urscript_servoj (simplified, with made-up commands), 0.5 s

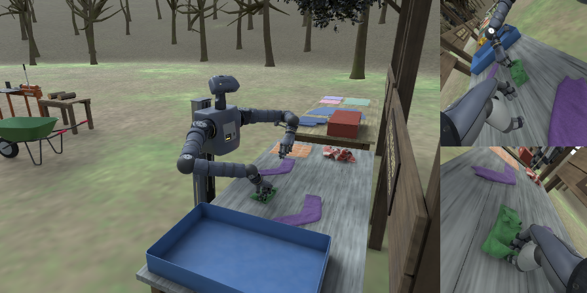R joints 70 61 -85 106 103 -51 -45, 468 -190 824, 1 2 -100, 18 98 2, 3, tips 12 36 124, 22 54 124, 6 54 125, -10 41 58, -21 41 52. L joints 78 58 -73 119 103 -64 -24, 428 133 951, 0 -1 -100, -14 99 -1, 44, tips 15 -17 124, 24 -76 125, 6 -76 125, -10 -40 66, -22 -39 60. Torso joints 630. Base. Camera 1153 -1396 1616, -59 73 -34, 79 62 -2
right: servoj([1.2173, 1.0672, -1.4785, 1.8579, 1.8020, -0.8862, -0.7904])
right: rq_move(247)
right: set_thumb([0.012, 0.036, 0.124])
right: set_index([0.022, 0.054, 0.124])
right: set_middle([0.006, 0.054, 0.125])
right: set_ring([-0.010, 0.041, 0.058])
right: set_little([-0.021, 0.041, 0.052])
left: servoj([1.3600, 1.0195, -1.2699, 2.0837, 1.7894, -1.1195, -0.4201])
left: rq_move(138)
left: set_thumb([0.015, -0.017, 0.124])
left: set_index([0.024, -0.076, 0.125])
left: set_middle([0.006, -0.076, 0.125])
left: set_ring([-0.010, -0.040, 0.066])
left: set_little([-0.022, -0.039, 0.060])
set_torso([0.630])
set_base([0.000, 0.000, 0.0000])

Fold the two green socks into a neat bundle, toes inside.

right: servoj([1.3478, 1.0050, -1.4731, 1.9434, 1.7926, -0.9579, -0.6256])
right: rq_move(255)
right: set_thumb([0.020, 0.076, 0.103])
right: set_index([0.020, 0.040, 0.117])
right: set_middle([0.005, 0.035, 0.114])
right: set_ring([-0.011, 0.043, 0.056])
left: servoj([1.3595, 1.0200, -1.2699, 2.0836, 1.7896, -1.1191, -0.4209])
left: rq_move(137)
left: set_middle([0.006, -0.077, 0.125])
left: set_ring([-0.010, -0.041, 0.066])
left: set_little([-0.021, -0.040, 0.059])
